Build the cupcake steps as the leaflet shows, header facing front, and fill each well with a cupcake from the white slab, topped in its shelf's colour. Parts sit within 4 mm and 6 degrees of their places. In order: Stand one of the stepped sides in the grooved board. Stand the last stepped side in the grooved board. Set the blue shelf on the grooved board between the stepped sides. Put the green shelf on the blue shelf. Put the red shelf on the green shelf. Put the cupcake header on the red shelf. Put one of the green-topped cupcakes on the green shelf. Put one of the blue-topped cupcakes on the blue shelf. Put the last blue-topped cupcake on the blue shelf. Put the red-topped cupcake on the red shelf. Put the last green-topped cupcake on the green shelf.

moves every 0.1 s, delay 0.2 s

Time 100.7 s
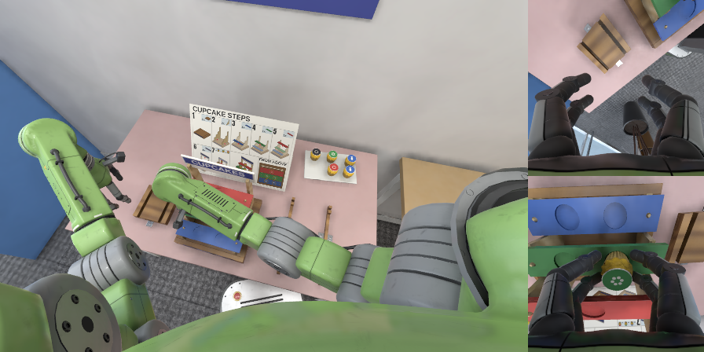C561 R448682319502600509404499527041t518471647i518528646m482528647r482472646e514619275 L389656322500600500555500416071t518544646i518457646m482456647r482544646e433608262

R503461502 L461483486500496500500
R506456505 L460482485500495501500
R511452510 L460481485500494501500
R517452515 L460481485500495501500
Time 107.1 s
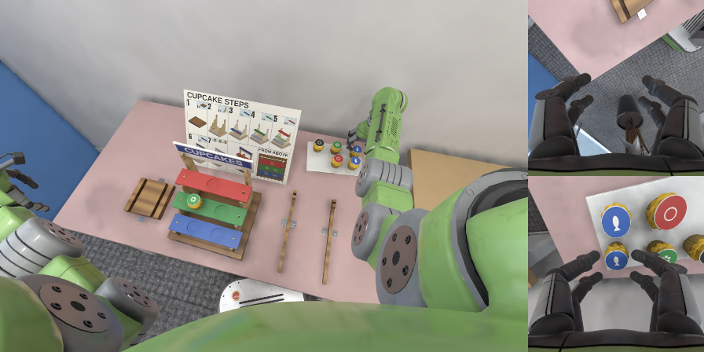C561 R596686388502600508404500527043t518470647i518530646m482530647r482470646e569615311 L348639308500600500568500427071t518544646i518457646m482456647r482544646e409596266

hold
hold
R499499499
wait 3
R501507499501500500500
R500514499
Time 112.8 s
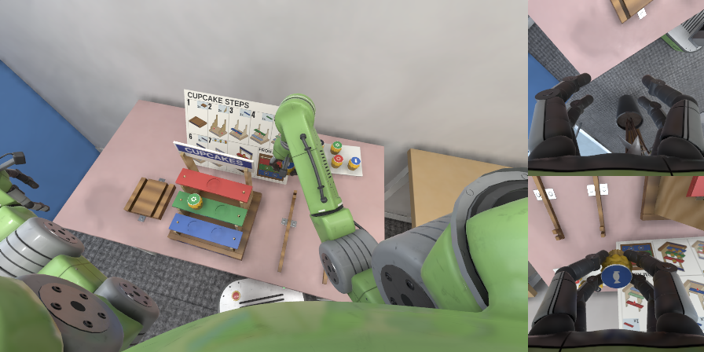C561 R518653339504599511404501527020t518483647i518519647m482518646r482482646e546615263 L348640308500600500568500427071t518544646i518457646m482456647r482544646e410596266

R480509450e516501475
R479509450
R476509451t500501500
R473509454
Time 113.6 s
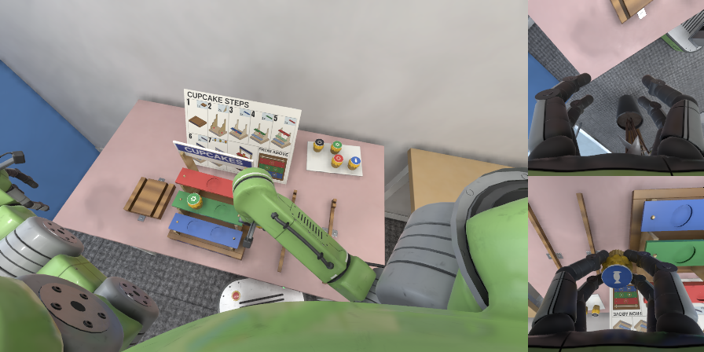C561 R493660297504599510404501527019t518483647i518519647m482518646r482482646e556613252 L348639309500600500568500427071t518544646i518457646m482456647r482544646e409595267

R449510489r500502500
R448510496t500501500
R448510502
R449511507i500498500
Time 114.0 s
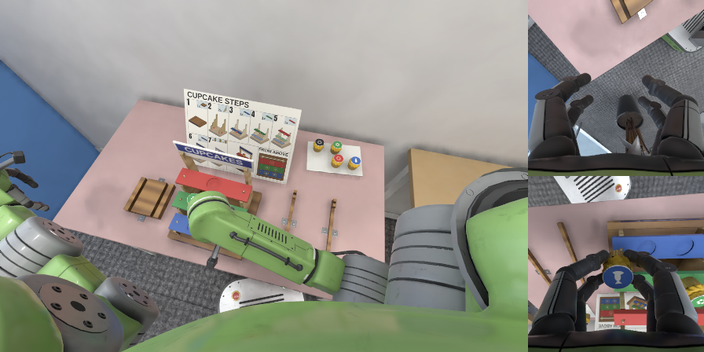C561 R474665292504599510404502527019t518483647i518518647m482517647r482482647e540613259 L348639308500600500568500427071t518544646i518457646m482456647r482544646e410596266

R450511512t500502499i500498499
R453511515
R463512517m500498500
R476512518
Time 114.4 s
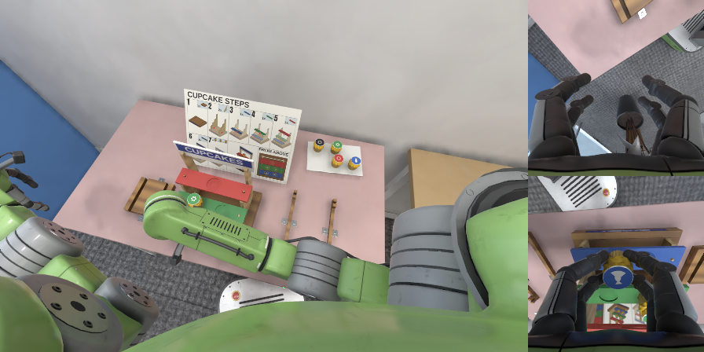C561 R449670296505599509404502527016t518484646i518517646m482517647r482483647e520613266 L348639308500600500568500427071t518544646i518457646m482456647r482544646e410596266

R489511516
R500510513
R503506507
R502502503
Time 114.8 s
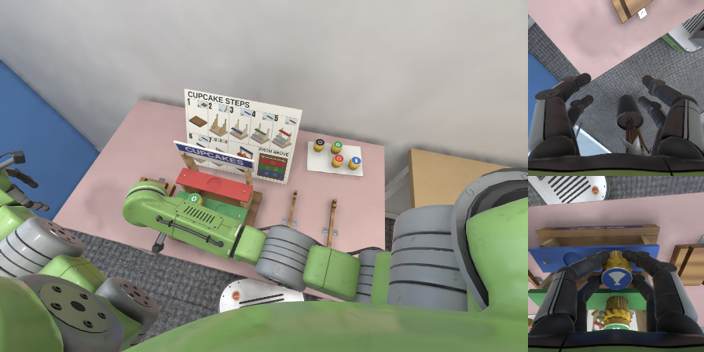C561 R443675303504600509404501527016t518485646i518517646m482517647r482483647e513613270 L348639308500600500568500427071t518544646i518457646m482456647r482544646e411595266

R501500500
hold
hold
hold
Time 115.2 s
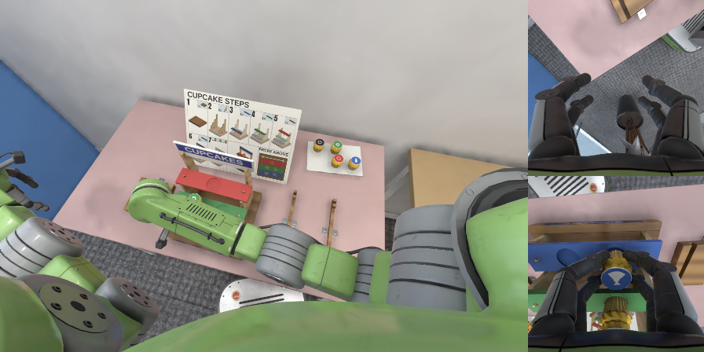C561 R443676304503600509404501527016t518485646i518517646m482517647r482483647e513614270 L348639308500600500568500427071t518544646i518457646m482456647r482544646e410595266

hold
hold
hold
R502499499
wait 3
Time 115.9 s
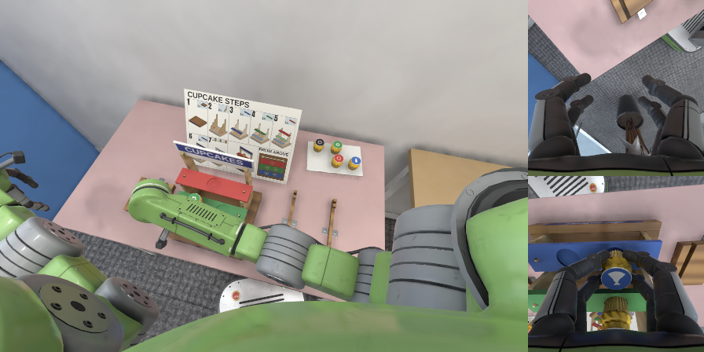C561 R443676304503600509404500527016t518485646i518517646m482517647r482483647e514614270 L348639308500600500568500427071t518544646i518457646m482456647r482544646e410595266

R503504500
R504508500499500501500
R503508500
R502505499
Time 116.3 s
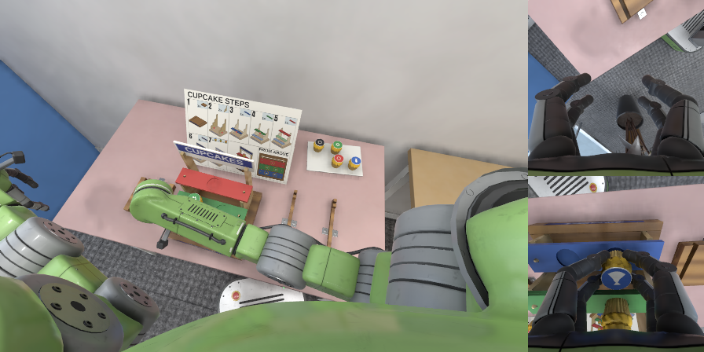C561 R444678304503600509404500527016t518485646i518517646m482517647r482483647e514614270 L348639308500600500568500427071t518544646i518457646m482456647r482544646e410595266

R501502499
R501501499
hold
hold
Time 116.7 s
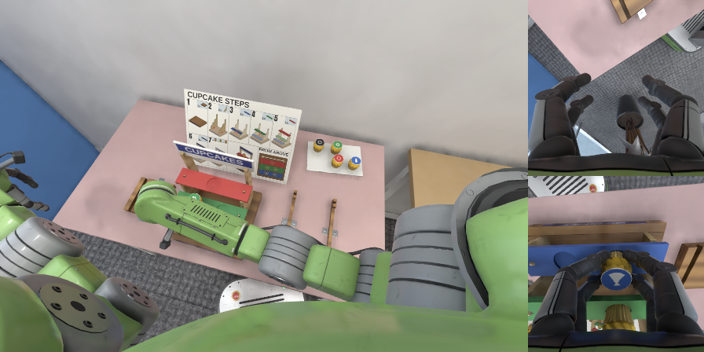C561 R444680304502600508404500527016t518485646i518517646m482517647r482483647e514615270 L348639308500600500568500427071t518544646i518457646m482456647r482544646e410595266

hold
Rt500497501i500502501m500502500r500499500
Rt500492501i500506501m500506500r500494500
Rt500490500i500509500m500509500r500491500
Rt500492500m500508500
hold
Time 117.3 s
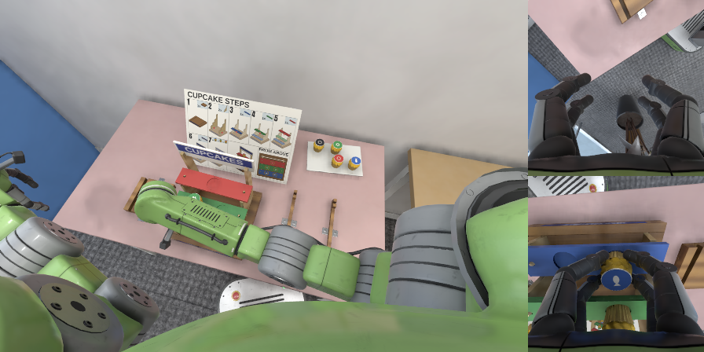C561 R444680304502600508404500527025t518480647i518520647m482520647r482480647e515615270 L348639308500600500568500427071t518544646i518457646m482456647r482544646e410595266

Ri500502500
hold
R501498499t500498500i500503500m500502500r500498500
R501490499t500497500m500503500r500497500
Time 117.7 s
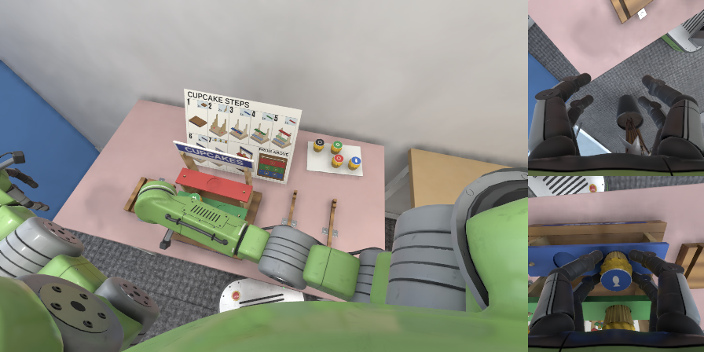C561 R444680304502600508404500527036t518474647i518526646m482526647r482474647e515615270 L348639308500600500568500427071t518544646i518457646m482456647r482544646e410595266

R501481499i500503500
R501475499
R504473497
R515477489
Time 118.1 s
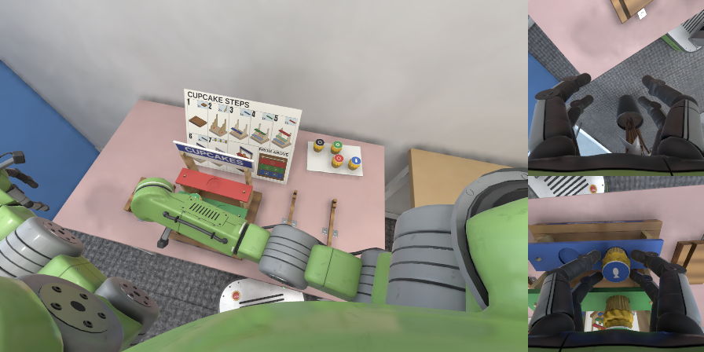C561 R444673304502600509404500527042t518471647i518529646m482529647r482471647e515613270 L348639308500600500568500427071t518544646i518457646m482456647r482544646e410595266

R527482481
R538486475
R544489473
R548492475
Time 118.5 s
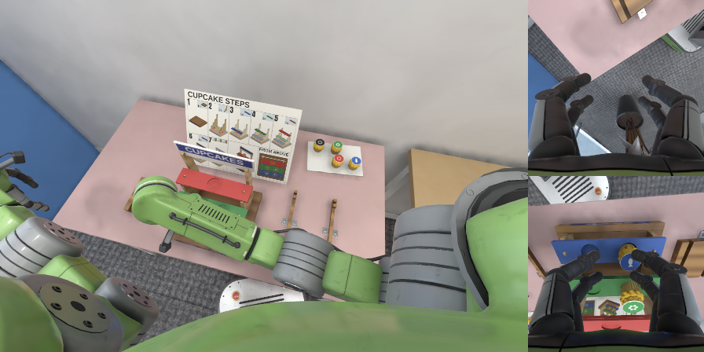C561 R454664297501600509404499527042t518471647i518529646m482529647r482471647e526611265 L348639308501600500568500427071t518544646i518457646m482456647r482544646e410595266

R549494478
R551496484
R552498491
R552500502
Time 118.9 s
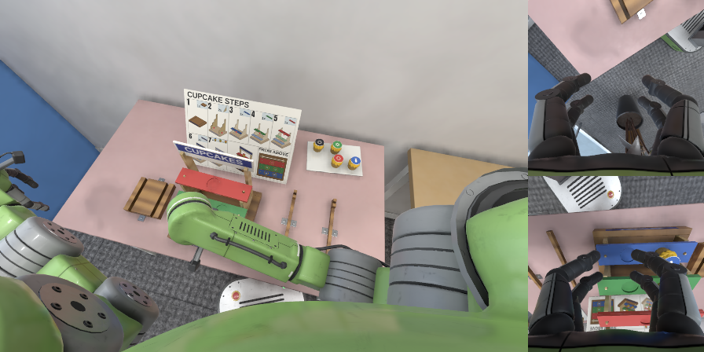C561 R478661288501600509404499527042t518471647i518529646m482529647r482471647e546610257 L348639308501600500568500427071t518544646i518457647m482456647r482544646e410595267

R552502512
R547504524
R540504533
R534505540
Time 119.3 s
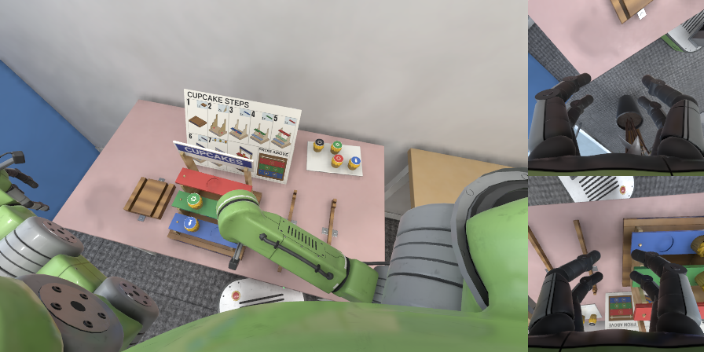C561 R496662294501600508404499527042t518471647i518529646m482529647r482471647e561610249 L348639308500600500568500427071t518544646i518457646m482456647r482544646e409595267

R529506544
R526506547
R524505548
R523505548501504499500
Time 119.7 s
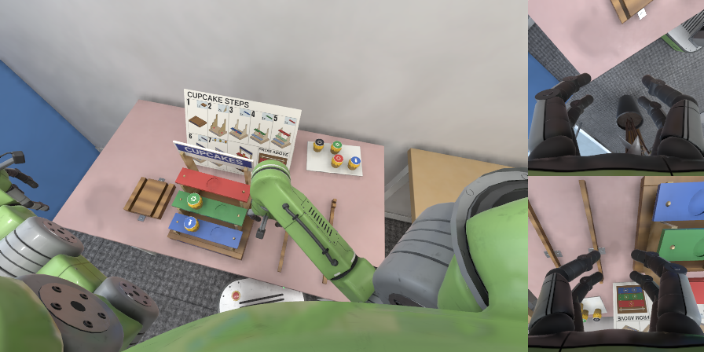C561 R509664313502600508404500527042t518471647i518529646m482529647r482471647e555613248 L348639309500600500568500427071t518544646i518457647m482456647r482544646e410595267

R523504549501508500500
R524503548500511500500
R525502547500513500500
R529501545500514500500
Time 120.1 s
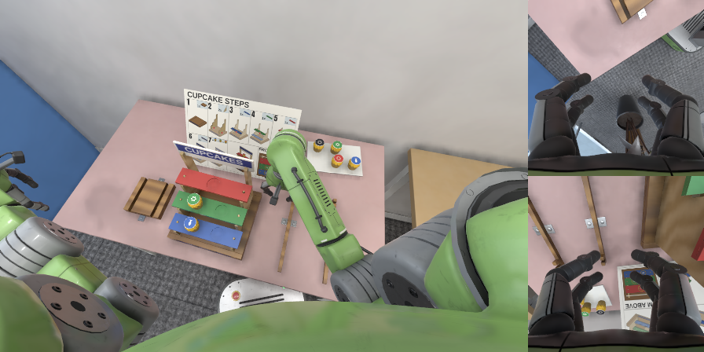C561 R518666334502600506407500536042t518471647i518529646m482529647r482471647e547615260 L348639308500600500568500427071t518544646i518457646m482456647r482544646e410595266

R533500542500514500500
R539499537500515500500
R544497531501515500500
R548496523501515500500
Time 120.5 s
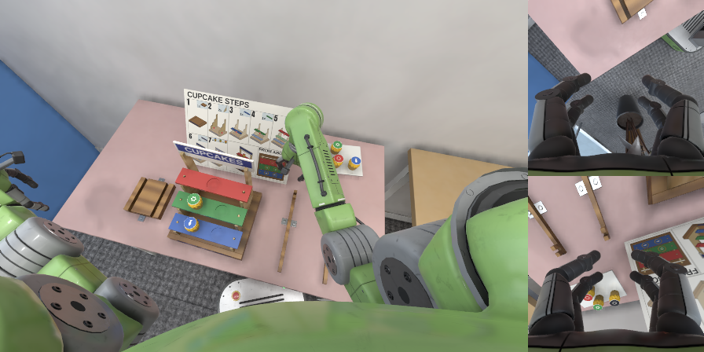C561 R532666352503600504417500555042t518471647i518529646m482529647r482471647e545614275 L348639308500600500568500427071t518544646i518457647m482456647r482544646e410595266

R552495516500516500500
R554496508500516500500
R555497503500516501500
R555499501500516501500
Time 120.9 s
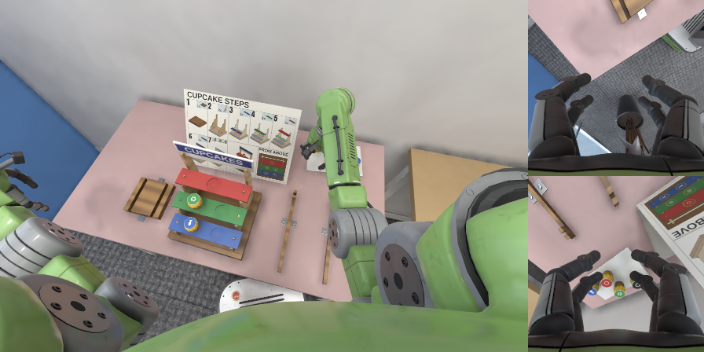C561 R553664360503600502432500573042t518471647i518529646m482529647r482471647e550612282 L348639308500600500568500427071t518544646i518457646m482456647r482544646e410595266

R554501501499516500500
R553506503499515500500
R551512507500514500500
R544520515500514500500
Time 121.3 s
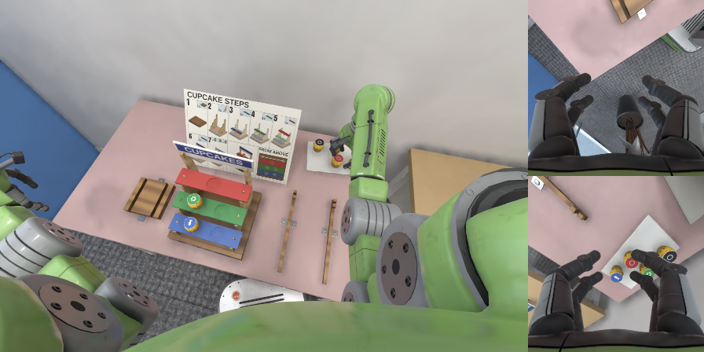C561 R576665362501600500451500587042t518471647i518529646m482529647r482471647e557610287 L348639308500600500568500427071t518544646i518457646m482456647r482544646e409595266

R536527522500514500500
R525531525501512500500
R514532523501510500500
R506527514501506499500
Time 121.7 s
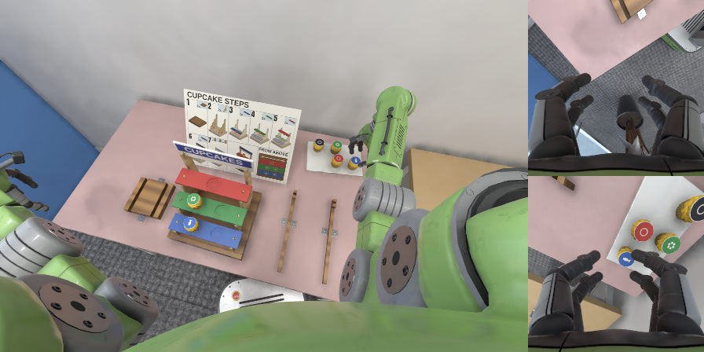C561 R592678371499600499471501596042t518471647i518529646m482529647r482471647e565610298 L348639308500600500568500427071t518544646i518457646m482456647r482544646e409595266

R502519505
R499510500
hold
R500500499501500500500
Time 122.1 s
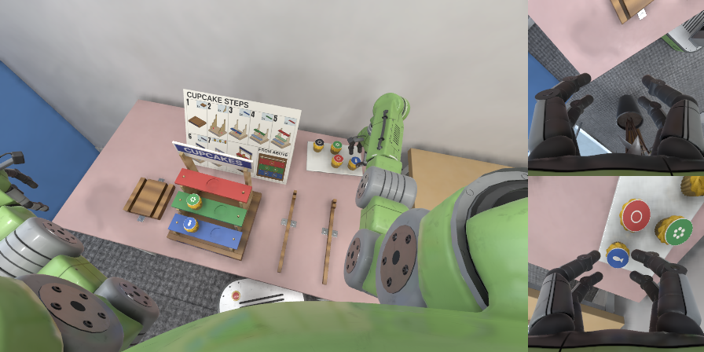C561 R593685374500600499475501597042t518471647i518529646m482529647r482471647e566612302 L348639308500600500568500427071t518544646i518457646m482456647r482544646e409595266

hold
R500500500
hold
hold
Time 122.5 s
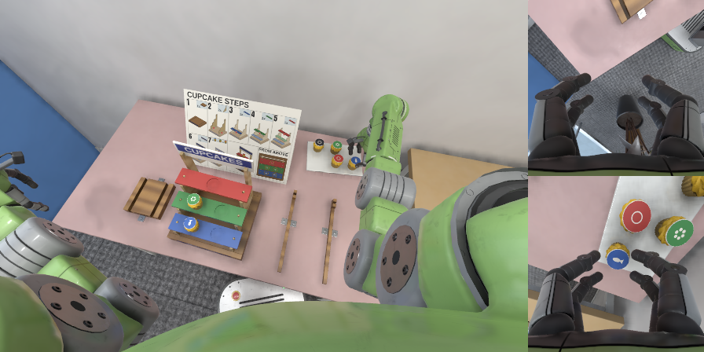C561 R593685374500600500475500597042t518471647i518529646m482529647r482471647e566612302 L348639308500600500568500427071t518544646i518457646m482456647r482544646e409595266

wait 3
R500499499
hold
hold
R499507499
R498515500
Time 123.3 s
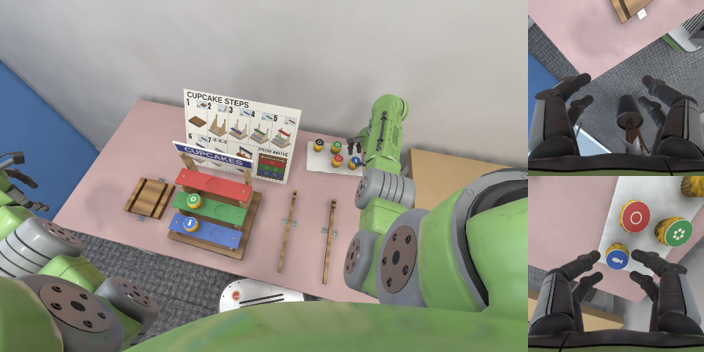C561 R593685374500600500475500597042t518471647i518529646m482529647r482471647e566612302 L348639308500600500568500427071t518544646i518457646m482456647r482544646e409595266

R498518500
R499518499t500503500i500498500m500497500r500503500
R500517499501501499500t500502500r500502500
R501515499m500497500r500502500
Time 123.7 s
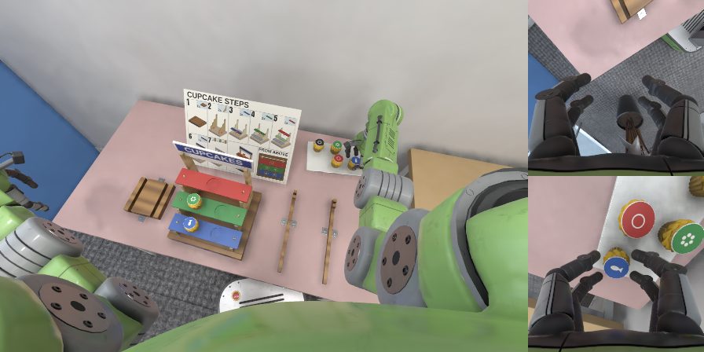C561 R592693374500600500475500597041t518472647i518529646m482529647r482471647e566614303 L348639308500600500568500427071t518544646i518457646m482456647r482544646e409595266

R501508499t500501500r500501500
R500502499i500498500r500501500
hold
Rt500503500i500498500m500496500r500503500
